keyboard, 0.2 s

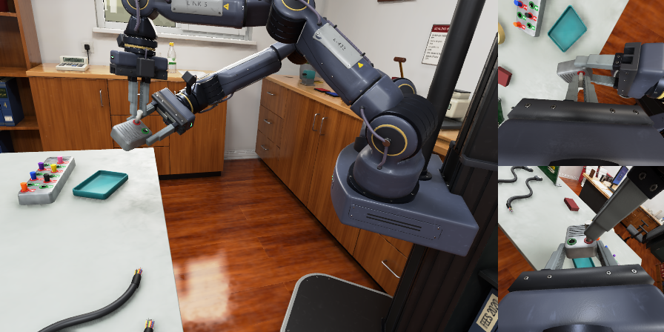R -235 233 689, -62 36 -70, -75 -53 40, 59. L -238 182 683, -6 99 -11, 79 11 61, 10. Camera 396, 4 40 91, 100 -9 0

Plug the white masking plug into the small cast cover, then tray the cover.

R> x9 L> a2 f4 w1 x9
